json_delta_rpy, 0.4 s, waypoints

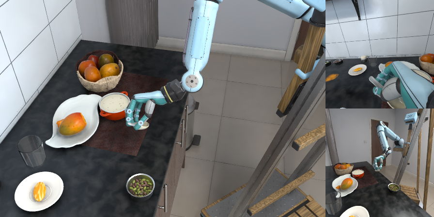R 345 646 154, -25 68 -69, 83 52 21, 9, tips 15 31 125, 21 56 126, 4 55 125, -12 55 122, -28 51 109. Camera -404 992 953, 63 -39 -67, -53 -85 -1

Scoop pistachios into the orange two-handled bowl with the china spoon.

{"arm": {"position": {"x": -97.8, "y": 57.0, "z": 4.8}, "rotation": {"roll": 9.0, "pitch": 6.8, "yaw": 5.5}, "grip": 0.00, "thumb": {"thumb_x": 0.1, "thumb_y": 13.7, "thumb_z": -4.2}, "index": {"index_x": -0.8, "index_y": -8.3, "index_z": -3.2}, "middle": {"middle_x": 0.2, "middle_y": -2.7, "middle_z": -1.2}, "ring": {"ring_x": 0.3, "ring_y": -2.5, "ring_z": -0.9}, "little": {"little_x": 0.1, "little_y": 0.0, "little_z": 0.0}}}
